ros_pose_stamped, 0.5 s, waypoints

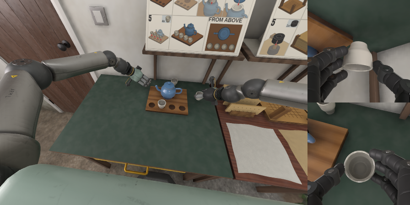R 644 -225 859, 62 25 -74, 37 -93 1, 46, tips 0 -31 145, 23 25 146, 0 33 147, -23 26 146. L 741 145 859, 43 -50 -75, 76 65 1, 46, tips 0 31 145, 23 -26 147, 0 -33 147, -23 -26 146. Base. Camera 131 9 1383, 62 8 -78, 13 -99 0
right_pose: {position: {x: 0.6442, y: -0.2249, z: 0.8586}, orientation: {x: -0.916, y: -0.178, z: -0.353, w: 0.065}}
right_gripper: {position: 0.0461}
right_thumb: {thumb_x: 0.0000, thumb_y: -0.0307, thumb_z: 0.1446}
right_index: {index_x: 0.0230, index_y: 0.0254, index_z: 0.1455}
right_middle: {middle_x: 0.0000, middle_y: 0.0330, middle_z: 0.1468}
right_ring: {ring_x: -0.0230, ring_y: 0.0263, ring_z: 0.1461}
left_pose: {position: {x: 0.7411, y: 0.1451, z: 0.8588}, orientation: {x: 0.394, y: 0.850, z: -0.144, w: 0.320}}
left_gripper: {position: 0.0461}
left_thumb: {thumb_x: 0.0000, thumb_y: 0.0310, thumb_z: 0.1450}
left_index: {index_x: 0.0230, index_y: -0.0259, index_z: 0.1465}
left_middle: {middle_x: 0.0000, middle_y: -0.0328, middle_z: 0.1469}
left_ring: {ring_x: -0.0230, ring_y: -0.0256, ring_z: 0.1460}
base: {forward: 0.0000, left: 0.0000, turn_left: 0.000}

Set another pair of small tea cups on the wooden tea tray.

right_pose: {position: {x: 0.6056, y: -0.1893, z: 0.8595}, orientation: {x: -0.906, y: -0.227, z: -0.346, w: 0.084}}
right_gripper: {position: 0.0311}
right_thumb: {thumb_x: 0.0000, thumb_y: -0.0243, thumb_z: 0.1429}
right_index: {index_x: 0.0230, index_y: 0.0260, index_z: 0.1456}
right_middle: {middle_x: 0.0000, middle_y: 0.0236, middle_z: 0.1449}
right_ring: {ring_x: -0.0230, ring_y: 0.0244, ring_z: 0.1458}
left_pose: {position: {x: 0.6900, y: 0.1623, z: 0.8603}, orientation: {x: 0.455, y: 0.818, z: -0.171, w: 0.308}}
left_gripper: {position: 0.0312}
left_thumb: {thumb_x: 0.0000, thumb_y: 0.0241, thumb_z: 0.1435}
left_index: {index_x: 0.0230, index_y: -0.0242, index_z: 0.1459}
left_middle: {middle_x: 0.0000, middle_y: -0.0233, middle_z: 0.1450}
left_ring: {ring_x: -0.0230, ring_y: -0.0255, ring_z: 0.1461}
base: {forward: -0.0001, left: 0.0000, turn_left: 0.000}
